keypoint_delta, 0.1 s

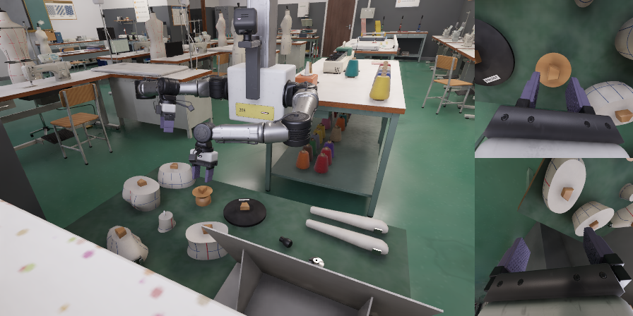R -320 411 1097, -14 96 -24, 39 -16 -90, 94. L -149 534 879, -13 96 -24, -89 0 45, 46. Base. Camera 647, -1 46 89, 100 3 0

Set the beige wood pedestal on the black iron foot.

R500500500 L499509500499501498500500499
